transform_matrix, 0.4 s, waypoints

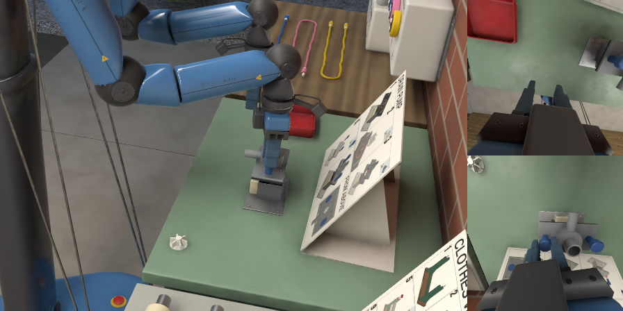R 496 -18 973, 0 0 -100, -23 97 0, 24. L 419 218 983, 0 0 -100, 0 -100 0, 40. Base. Camera 580 -1199 1717, -12 84 -53, 98 19 8
right matrix: -0.973 -0.232 -0.002 0.496 -0.232 0.973 -0.002 -0.018 0.003 -0.001 -1.000 0.973; gripper: 0.024
left matrix: 1.000 -0.001 0.001 0.419 -0.001 -1.000 -0.001 0.218 0.001 0.001 -1.000 0.983; gripper: 0.040
base: 0.000 0.000 0.000

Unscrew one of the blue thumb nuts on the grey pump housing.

right matrix: -0.899 0.438 -0.002 0.496 0.438 0.899 0.001 -0.018 0.002 0.000 -1.000 0.973; gripper: 0.039
left matrix: 1.000 0.000 0.000 0.419 0.000 -1.000 0.000 0.218 0.000 0.000 -1.000 0.983
